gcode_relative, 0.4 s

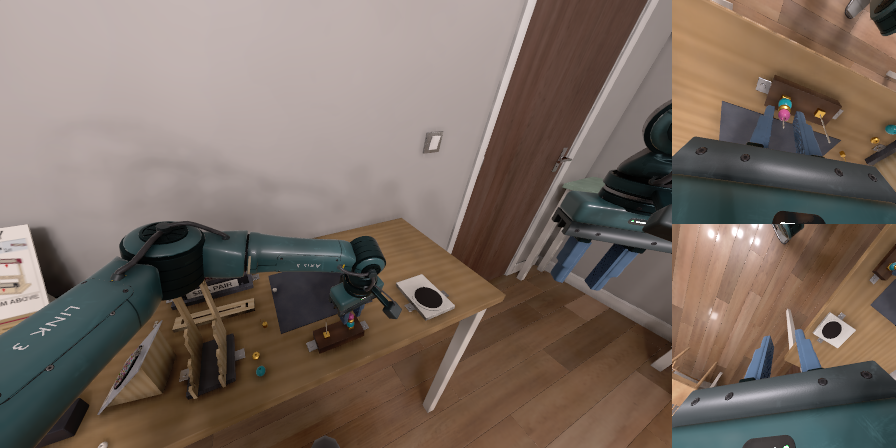R 350 -373 300, 1 0 -100, 42 91 1, 31. L 471 -53 68, 15 8 -98, -49 87 0, 28. Base. Camera 119 -4 538, 86 -3 -52, -4 -100 0

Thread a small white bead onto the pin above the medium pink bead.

T1 G91 G1 X0.0 Y0.0 Z0.0 A0.0 B0.0 C0.0 S31.8
T2 G91 G1 X-2.9 Y2.5 Z33.2
